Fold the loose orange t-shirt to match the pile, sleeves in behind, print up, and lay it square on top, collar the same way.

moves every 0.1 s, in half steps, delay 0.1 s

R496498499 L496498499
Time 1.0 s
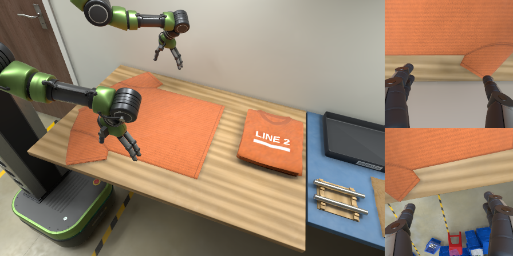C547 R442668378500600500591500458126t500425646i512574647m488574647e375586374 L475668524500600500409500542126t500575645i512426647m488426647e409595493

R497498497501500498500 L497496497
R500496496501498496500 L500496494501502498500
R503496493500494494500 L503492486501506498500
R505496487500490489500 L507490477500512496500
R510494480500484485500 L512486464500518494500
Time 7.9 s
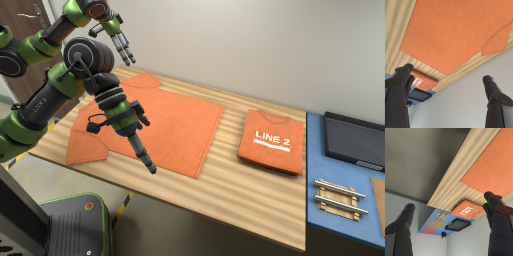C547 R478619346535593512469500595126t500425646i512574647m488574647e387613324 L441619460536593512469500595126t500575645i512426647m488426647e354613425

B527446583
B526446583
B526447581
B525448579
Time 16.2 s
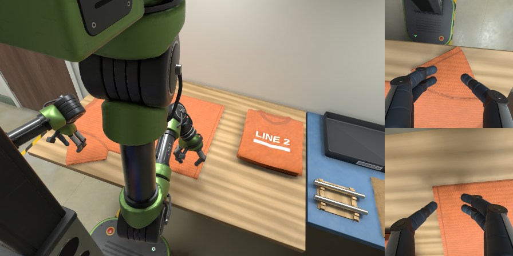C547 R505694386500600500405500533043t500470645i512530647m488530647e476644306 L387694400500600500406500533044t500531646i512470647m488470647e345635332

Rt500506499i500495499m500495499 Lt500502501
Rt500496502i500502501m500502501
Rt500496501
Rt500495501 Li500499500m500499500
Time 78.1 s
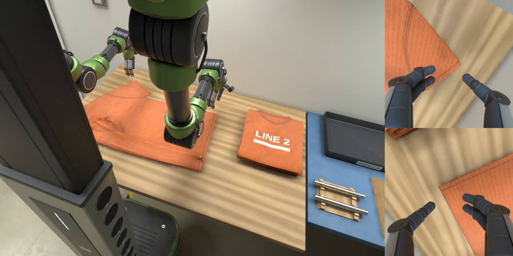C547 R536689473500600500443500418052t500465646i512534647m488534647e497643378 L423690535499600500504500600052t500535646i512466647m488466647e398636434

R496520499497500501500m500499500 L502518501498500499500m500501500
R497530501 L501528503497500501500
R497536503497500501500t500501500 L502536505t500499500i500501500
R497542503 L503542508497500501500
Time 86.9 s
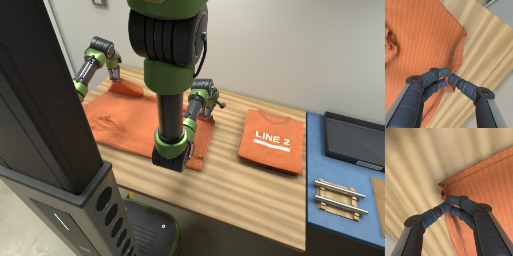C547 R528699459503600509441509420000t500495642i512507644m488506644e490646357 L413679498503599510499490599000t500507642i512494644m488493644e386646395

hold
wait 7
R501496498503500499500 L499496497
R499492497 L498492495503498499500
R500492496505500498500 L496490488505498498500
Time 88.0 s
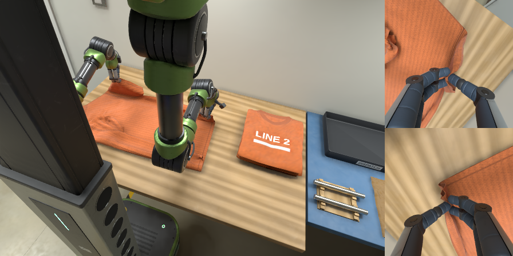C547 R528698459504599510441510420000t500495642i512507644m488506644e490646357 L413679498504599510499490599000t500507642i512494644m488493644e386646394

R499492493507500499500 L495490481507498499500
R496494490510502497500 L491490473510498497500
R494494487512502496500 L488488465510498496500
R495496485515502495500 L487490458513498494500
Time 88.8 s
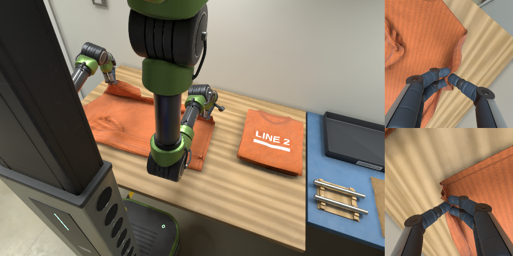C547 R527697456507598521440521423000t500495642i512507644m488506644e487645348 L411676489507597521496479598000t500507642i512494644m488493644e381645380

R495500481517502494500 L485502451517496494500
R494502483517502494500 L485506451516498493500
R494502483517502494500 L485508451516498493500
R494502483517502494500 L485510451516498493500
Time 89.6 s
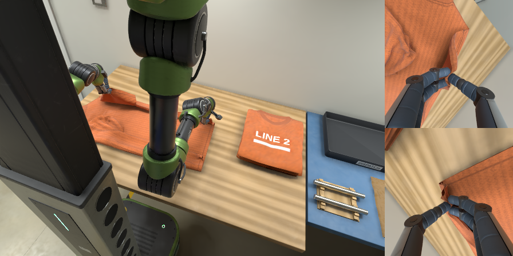C547 R526697451514591538441538429000t500495642i512507644m488506644e483643335 L406679474513591539491462592000t500507642i512494644m488493644e372636355

R494510483514502497500 L484524453513498494500
R496508483512502496500 L484528453513498494500
R494510483512500496500 L485530451511498494500
R496510483510500497500 L487532452509498495500
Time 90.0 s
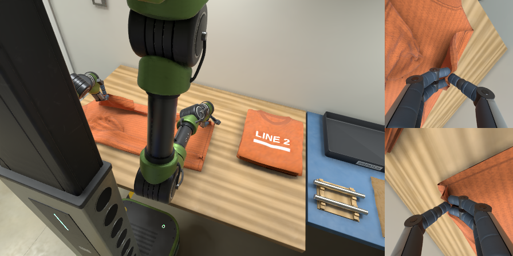C547 R525699449516588545441545433000t500495642i512507644m488506644e482642330 L404682467515588545488456589000t500507642i512494644m488493644e368631346

R493512484510500497500 L487532452508498497500
R495514485 L487532456506500496500
R494512487505500498500 L488530459505500498500
R496510488 L490528466503500497500
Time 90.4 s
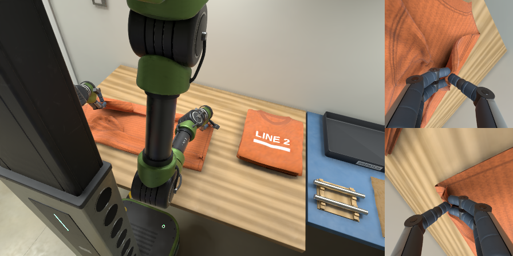C547 R524701446517585550442550435000t500495642i512507644m488506644e481641327 L402687460517585550486452587000t500507642i512494644m488493644e364625340

R497508490503500499500 L492524471
R499506493 L496518479
R500504496 L497512486
hold
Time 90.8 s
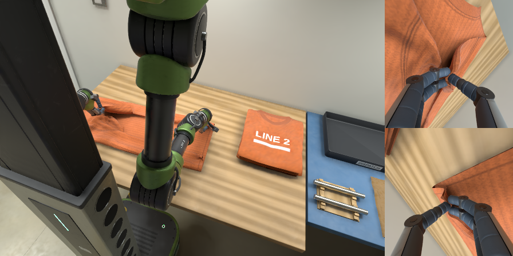C547 R524702445518584551442551436000t500495642i512507644m488506644e480640326 L400691455518584551486451586000t500507642i512494644m488493644e362623337

hold
hold
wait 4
L499500502
R499500502
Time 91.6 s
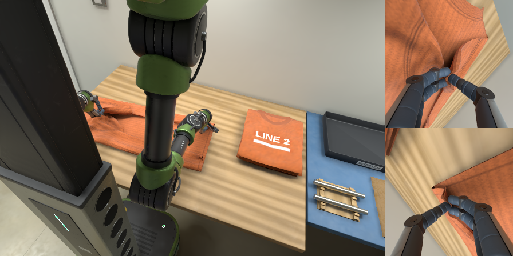C547 R524702444518584551442551436000t500495642i512507644m488506644e480640325 L400692454518584551486451586000t500507642i512494644m488493644e361622337

hold
hold
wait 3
R501502498 L499502497
R501502496 L497504497499500502500
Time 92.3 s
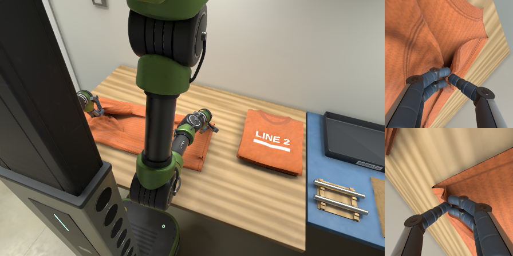C547 R524702444518584551442551436000t500495642i512507644m488506644e481640325 L400692454518584551486451586000t500507642i512494644m488493644e362622337

R501504492 L496508494497500503500
R498506488 L492512493495498502500
R498508484 L489518489490498503500
R498508482502500501500 L485520488488498504500
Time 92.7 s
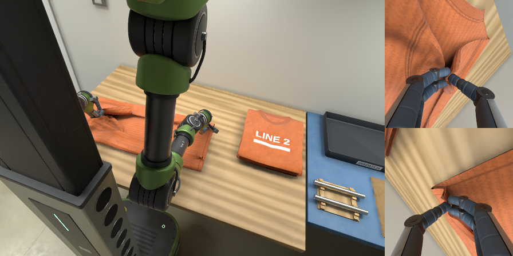C547 R524703444518584551442551436000t500495642i512507644m488506644e480640325 L400693453517585550486452587000t500507642i512494644m488493644e362622337

R499510480 L484522487488500504500
R497510480 L484524487488500504500
R497510480 L485524488488500504500
R497510481500502500500 L486524486487500506500
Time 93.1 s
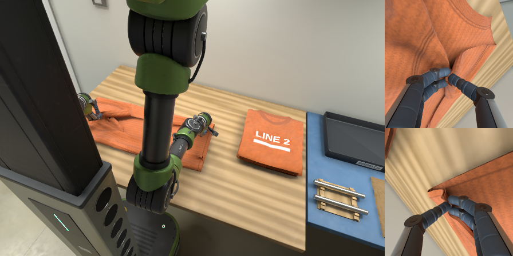C547 R524704441518584552442551437000t500495642i512507644m488506644e479639323 L397697451515588544486458590000t500507642i512494644m488493644e367623335

R498510484 L486522486488500504500
R498508484 L487520489490500504500
R499506487 L490514492492500503500
R499504491 L493510495495500502500
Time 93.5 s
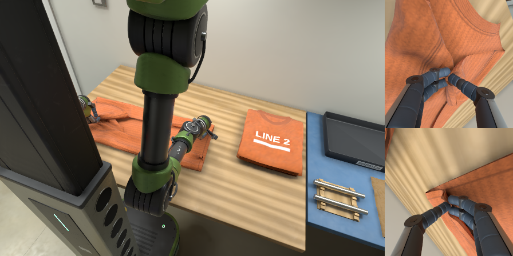C547 R523706438518584552442551437000t500495642i512507644m488506644e478638321 L395701449513592538487463592000t500507642i512494644m488493644e371623334

Rt500515492
hold
L500500500
hold
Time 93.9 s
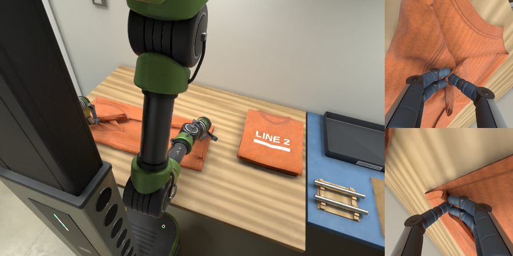C547 R523707437518584552442551437000t500495642i512507644m488506644e478638320 L394702448512592536487465593000t500507642i512494644m488493644e373623334

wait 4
R499500497 L499500497
R500500496 L498502495497500501500
R497500490 L497502492493500501500
R496500488499500502500 L496504490490500503500
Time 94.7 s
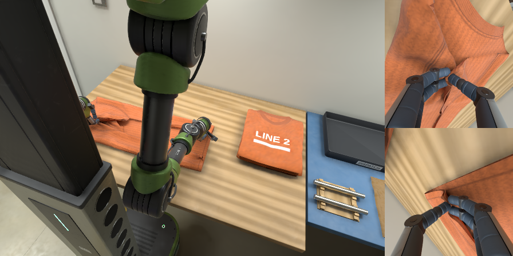C547 R523707436518584551442551437000t500495642i512507644m488506644e478638320 L394702448512593536487466593000t500507642i512494644m488493644e373623334

R495500485 L494504487490500504500
R495502485497500501500 L493504484490500504500
R496502488 L494504487490500503500
R497502490 L496502490493500501500
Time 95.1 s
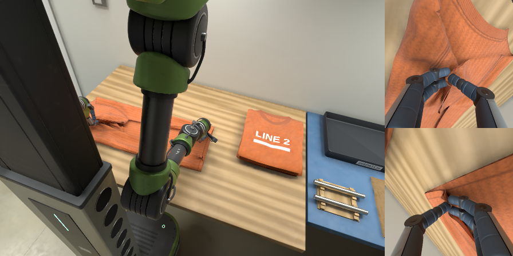C547 R522707434518584551441551437000t500495642i512507644m488506644e477637319 L393703446510595531488470595000t500507642i512494644m488493644e373623334

hold
L499500497497500501500
hold
hold
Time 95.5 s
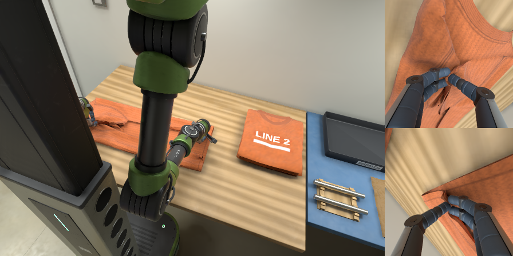C547 R522707433518585550441550436000t500495642i512507644m488506644e477636318 L392703444510596528488473596000t500507642i512494644m488493644e374623334

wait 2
L500500500
R500500500499498502500
hold
R500498500497498501500t500513493i500489495m500489495 Lt500489495i500508497m500509497
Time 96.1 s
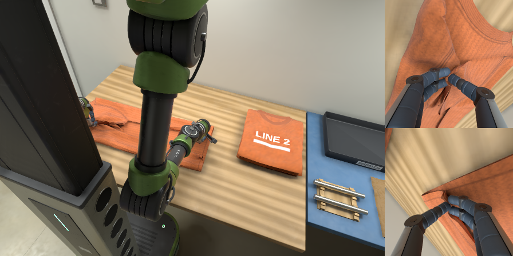C547 R522707433517585550442550436000t500495642i512507644m488506644e477636318 L392703444509596528488474596000t500507642i512494644m488493644e374623334

Rt500505498i500495498m500495498 Lt500491497i500506498m500507498
R500498500497500501500t500494503i500504502m500504502 Lt500493497i500505498m500506498
R500498500497500501500t500491503i500506502m500507502 Lt500499500i500501500m500501500
R500496500496500500500t500488503i500509502m500510502 L499498502t500507502i500493501m500494501
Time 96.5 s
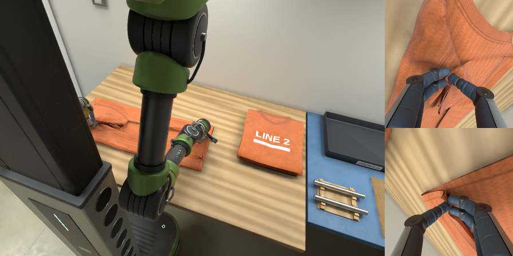C547 R522707433516585549442549435000t500494642i512508645m488507645e476636318 L392703444509596528488474596000t500507642i512493644m488493645e374623334

R500496500496500500500t500492502m500507501 L499498502497500501500t500510503i500491502m500492502
R500496500495500502500t500494501i500505501m500505501 L499496502t500512503i500489502m500489502
R500496500495500502500i500503500m500503500 Lt500507502i500494501m500493501
R500494500495500502500t500497500i500503500m500504500 L500496500497500501500t500505500i500495500m500495500
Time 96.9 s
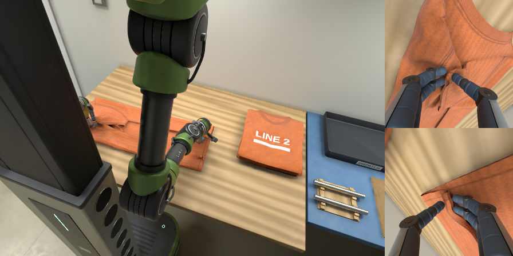C547 R522706433516586548441547434016t500483646i512516647m488516647e476637318 L392703445509596527488474596013t500516645i512485646m488486646e374623334

R500494500495500502500m500503500 L500496500t500502500
R500494500495500502500t500497500i500504500m500503500 L502496501497500501500t500503500i500497500m500497500
R500494500493500501500i500503500m500502500 L502496501
R500492500493500501500t500497500i500504500m500503500 L500494500496500500500t500504500i500497500m500497500
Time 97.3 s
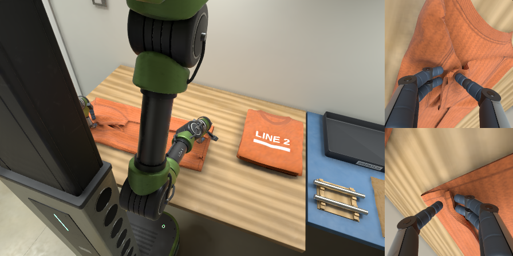C547 R522706433515588545441544433023t500480646i512519647m488519647e476637319 L392702445509596526489475596023t500520645i512481646m488481647e373623334

R500488500492500503500 L500490500
R499484497492500503500t500497500i500503500m500503500 L500486500496500500500t500503500i500496500m500497500
R498478495492500503500 L500480500495500502500
R497474492492500503500t500497500i500503500m500503500 L500474500495500502500t500503500i500497500m500497500
